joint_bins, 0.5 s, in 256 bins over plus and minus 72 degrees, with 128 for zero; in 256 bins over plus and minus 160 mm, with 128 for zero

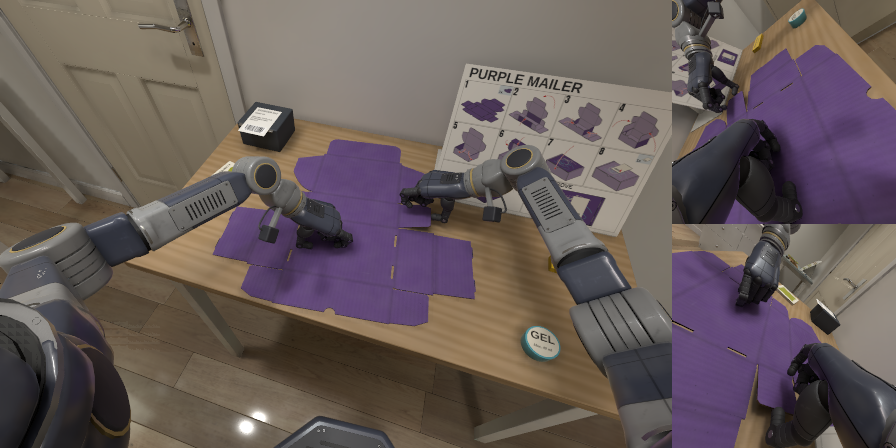R joints 17 60 -52 38 91 -70 -79, 622 -74 802, 5 21 -98, 18 96 21, 29, tips 17 16 107, 16 77 107, 6 44 74, -10 40 66, -22 39 59. L joints 47 62 -91 78 92 -59 -55, 497 127 778, 0 1 -100, -21 98 1, 27, tips 17 -18 106, 16 -76 106, 6 -43 73, -10 -41 64, -21 -39 59. Torso joints 531. Base. Head 12 52. Camera 103 13 1386, 60 13 -79, 21 -98 0

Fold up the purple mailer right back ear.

127 129 130 135 129 129 134 68 128 128 128 128 128 128 128 128 128 128 128 128 128 128 128 128 128 128 127 128 128 128 74 128 128 128 128 128 128 128 128 128 128 128 128 128 128 128 128 128 128 128 128 128
